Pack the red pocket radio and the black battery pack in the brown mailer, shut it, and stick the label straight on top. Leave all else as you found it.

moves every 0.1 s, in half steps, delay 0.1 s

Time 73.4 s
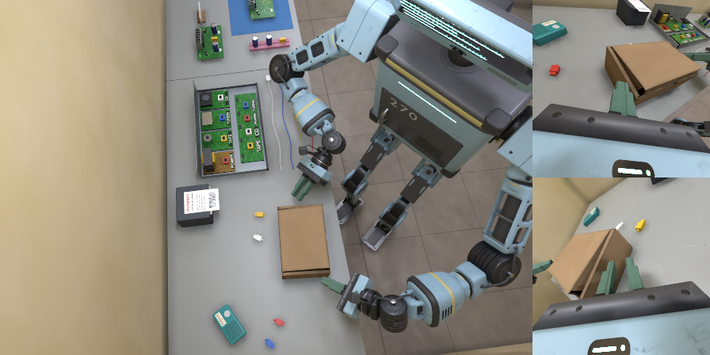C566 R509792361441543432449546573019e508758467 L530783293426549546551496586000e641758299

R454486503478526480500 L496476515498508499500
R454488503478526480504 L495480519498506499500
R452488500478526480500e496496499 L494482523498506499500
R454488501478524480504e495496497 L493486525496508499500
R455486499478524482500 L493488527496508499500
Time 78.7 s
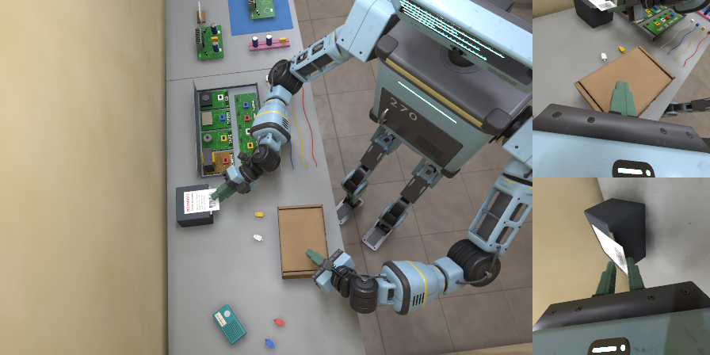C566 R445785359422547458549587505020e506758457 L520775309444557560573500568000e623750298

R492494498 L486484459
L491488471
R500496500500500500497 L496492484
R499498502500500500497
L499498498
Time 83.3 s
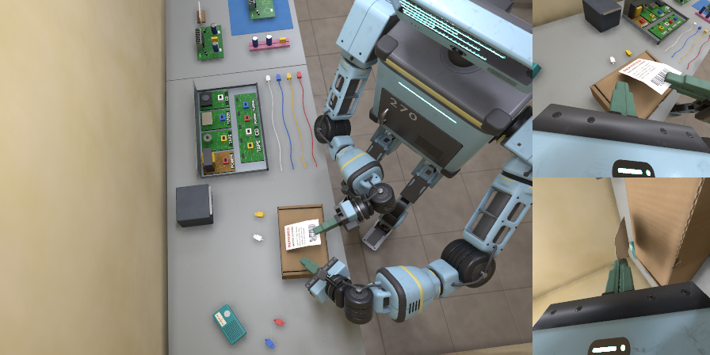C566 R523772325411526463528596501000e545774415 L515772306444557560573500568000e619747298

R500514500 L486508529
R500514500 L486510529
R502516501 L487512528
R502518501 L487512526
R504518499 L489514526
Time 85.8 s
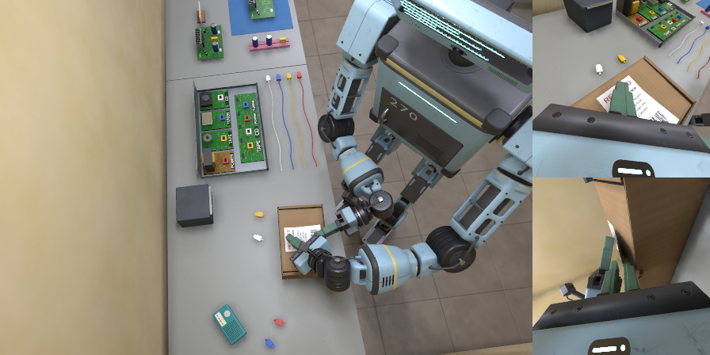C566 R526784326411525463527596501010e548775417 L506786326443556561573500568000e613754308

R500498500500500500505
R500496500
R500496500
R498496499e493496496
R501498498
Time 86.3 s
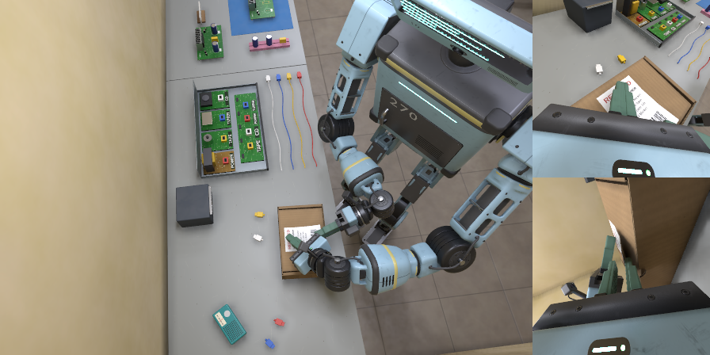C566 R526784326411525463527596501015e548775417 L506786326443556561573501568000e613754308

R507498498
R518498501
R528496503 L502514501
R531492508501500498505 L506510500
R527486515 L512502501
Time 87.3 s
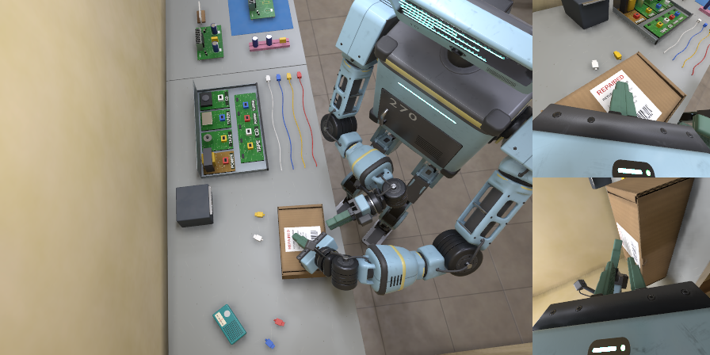C566 R536777335411526463527596502023e553779423 L513784326444557560573500568000e620757306

R505482528e518510527 L514510502
R506484524e521508524 L506514500
R505486522e521508522 L502516499
R505488520e516506517 L502514501
R504492516 L502514501
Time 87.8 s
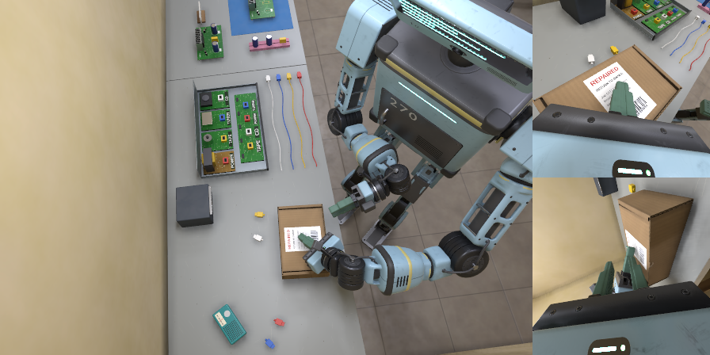C566 R537772341411526463527596501027e557780429 L516786326444557560573500568000e622758306

R501494511
R500496508
R500496506500500500503
R500496506
R500496506
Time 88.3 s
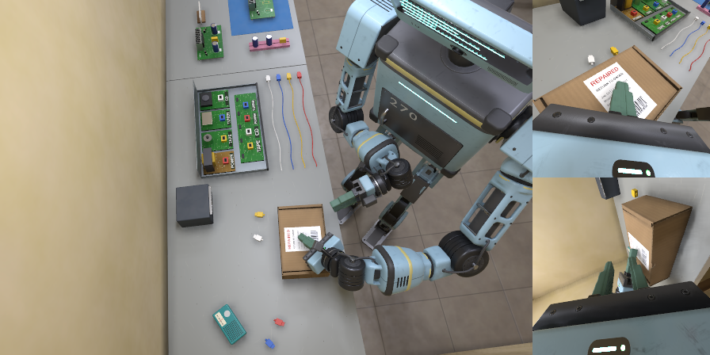C566 R538770345411526463527596501030e558781431 L516786326443556560573501568000e622758306

R501496504e513502507
R501496504e516502508 L504512501
R501496504 L510506501
L518498501
L529490501
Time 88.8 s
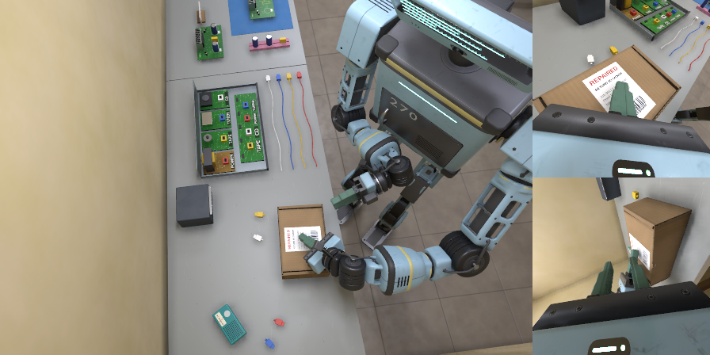C566 R539769346411526463527596501030e560782433 L517786326444557560573500568000e624758305

R500498500 L534490503
L535498501
L526508503
L516516502
L508518500
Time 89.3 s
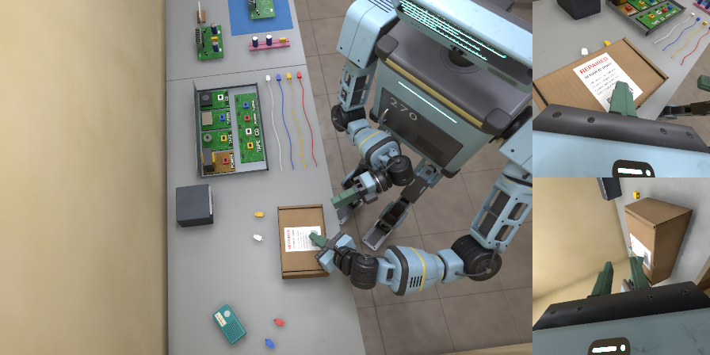C566 R539768346411526463527596501030e560782433 L525786326444557560573500568000e632760304

L502514499
L502514499
L502514501
R498502499
hold
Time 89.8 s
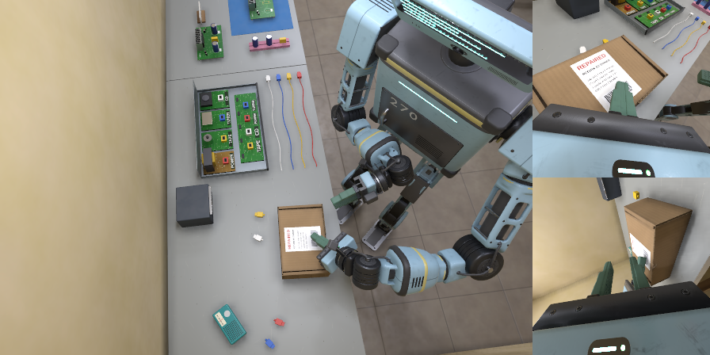C566 R539769346411526463527596501030e560782433 L525786326444556560573501568000e632760304

hold
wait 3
L501506498499500498510
L503494495499500498514
L512476485
L524454473498500499511
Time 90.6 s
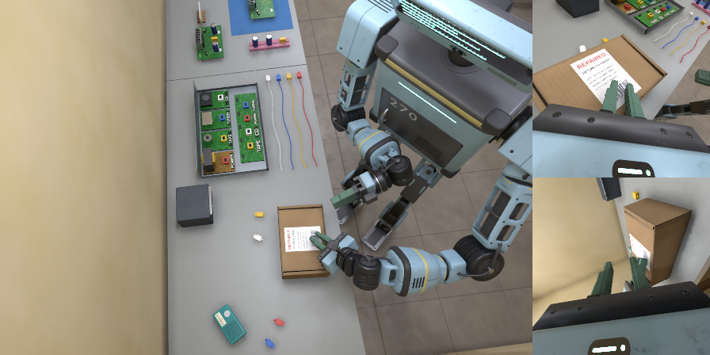C566 R539769346411526463527596501030e560782433 L527784325444557560573500568014e634759303

L538448456
L549448447500500500511
L553448439
L553450439502500499504
L550452441
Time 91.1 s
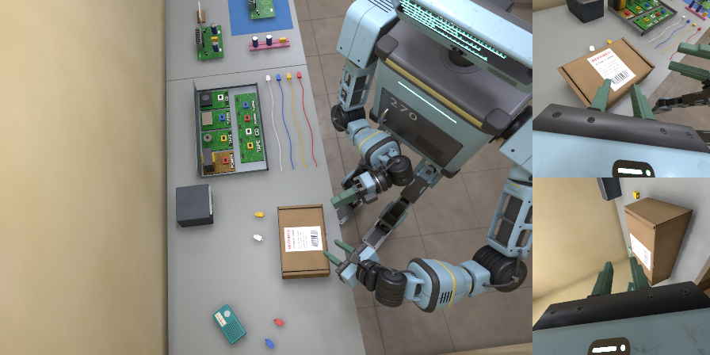C566 R539769346411526463527596501030e560782433 L539770311444557560573500568040e644753294

L544458449500502500500
L532472465
L520484480
L508494492
L501498496
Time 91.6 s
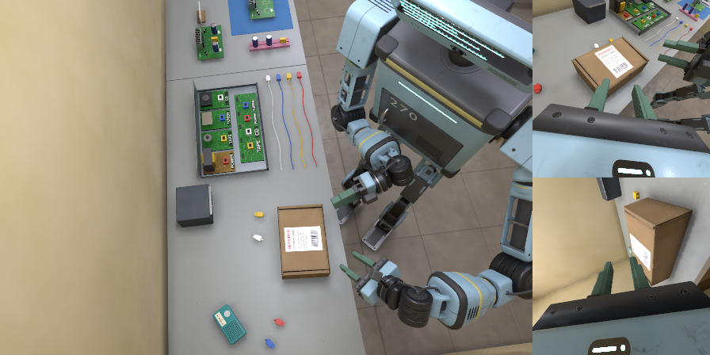C566 R539769346411526463527596501030e560782433 L547763302444557560574500568040e649749290

hold
hold
hold
hold
hold
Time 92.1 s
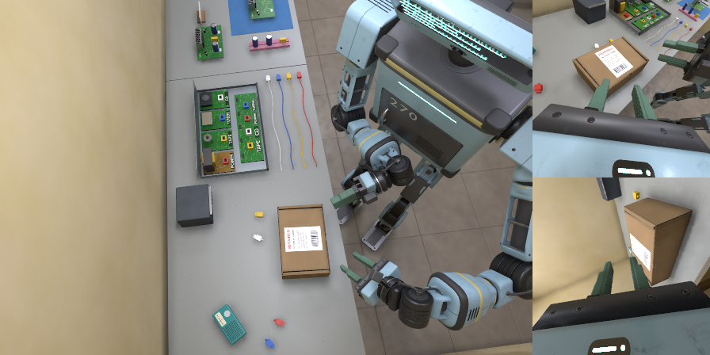C566 R539769346411526463527596501030e560782433 L547763302444557560574500568040e649749290

hold
hold
hold
hold
hold
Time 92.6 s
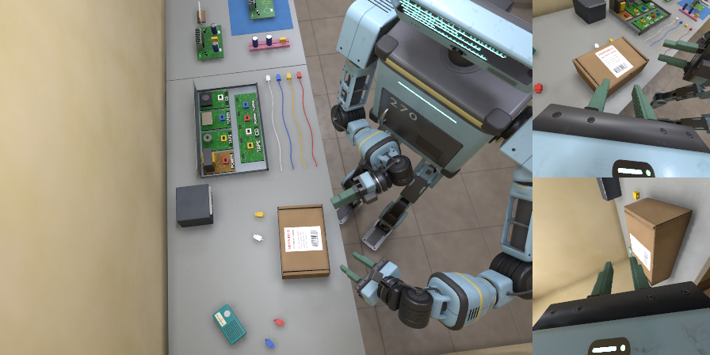C566 R539769346411526463527596501030e560782433 L547763302444557560574500568040e649749290

done
